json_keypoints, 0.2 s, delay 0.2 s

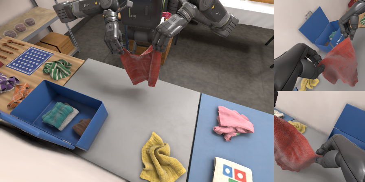R 470 4 1073, 12 35 -93, 99 2 14, 0, tips 14 40 126, 21 52 126, 3 50 126, -12 47 122, -27 49 110. L 485 185 1148, 14 -18 -97, -70 67 -22, 1, tips 20 -43 122, 20 -61 126, 4 -57 125, -12 -52 121, -28 -55 109. Base. Camera 965 214 1514, -53 -14 -84, -25 97 0
{"right": {"points": [455.6, -38.7, 1184.3, 460.5, 3.6, 1071.7, 480.3, 4.0, 1074.5], "thumb": [14.2, 39.6, 125.5], "index": [21.0, 52.5, 126.2], "middle": [3.2, 50.0, 126.2], "ring": [-12.4, 46.7, 121.9], "little": [-27.1, 48.7, 109.6]}, "left": {"points": [469.1, 207.1, 1264.8, 478.0, 192.3, 1145.6, 492.7, 178.2, 1150.3], "thumb": [19.9, -43.0, 122.4], "index": [20.3, -60.9, 126.1], "middle": [4.4, -56.8, 124.7], "ring": [-12.4, -52.4, 121.3], "little": [-27.6, -54.5, 108.9]}, "base": [0.0, 0.0, 0.000]}

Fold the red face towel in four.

{"right": {"points": [448.6, -27.8, 1210.0, 455.4, -6.3, 1091.7, 475.4, -5.3, 1094.7], "thumb": [17.6, 65.7, 114.9], "index": [19.8, 38.1, 120.1], "middle": [4.4, 42.2, 122.4], "little": [-27.0, 48.7, 109.6]}, "left": {"points": [463.2, 201.6, 1249.1, 474.4, 192.6, 1129.5, 491.5, 182.9, 1133.5], "thumb": [17.4, -54.8, 117.0], "index": [19.9, -47.7, 121.7], "middle": [4.4, -53.0, 123.4], "ring": [-12.4, -52.3, 121.3]}, "base": [0.2, 0.0, 0.000]}
